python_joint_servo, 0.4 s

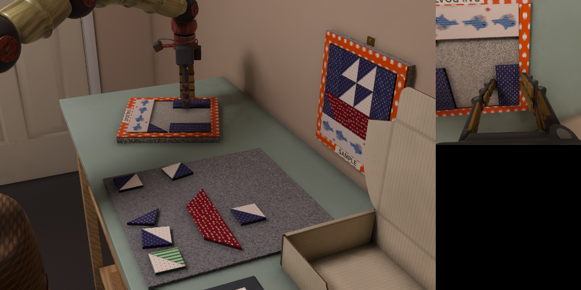R joints -38 52 12 47 1 67 56, 666 509 41, 2 4 -100, 31 95 4, 63. Torso joints 119. Base. Camera 271 -937 653, 29 84 -46, 95 -32 0
arm.servo_j([-0.668, 0.900, 0.212, 0.816, 0.020, 1.165, 0.975])
arm.gripper.move(0.063)
torso.move(0.119)
base.move(0.000, 0.000, 0.000)

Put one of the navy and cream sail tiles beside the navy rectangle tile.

arm.servo_j([-0.663, 0.833, 0.237, 0.873, 0.021, 1.120, 0.977])
